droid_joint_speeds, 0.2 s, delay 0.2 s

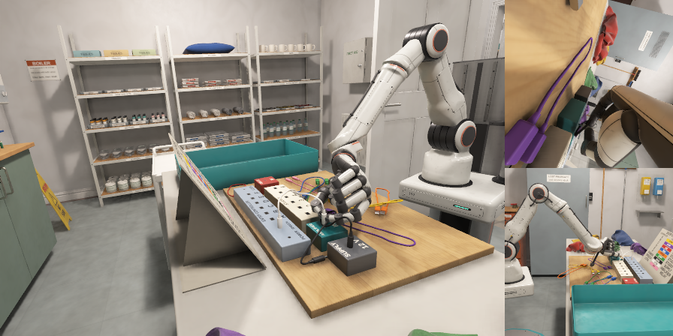R joints 13 24 116 -50 -61 -22, 763 12 84, 93 -5 -36, 6 100 2, 0, tips 24 59 155, 25 84 157, 9 64 89, -14 61 79, -32 59 72. Torso joints 390. Base. Camera 1209 407 388, -53 -80 -29, -82 57 -6

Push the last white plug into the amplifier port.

[0.03, 0.11, 0.03, 0.20, -0.24, -0.03, 1.00, 0.002, 0.003, -0.005, 0.000, 0.000, 0.000, 0.000, 0.000, 0.000, 0.000, 0.000, 0.000, 0.000, 0.000, 0.000, 0.000, 0.000, 0.000, 0.00]
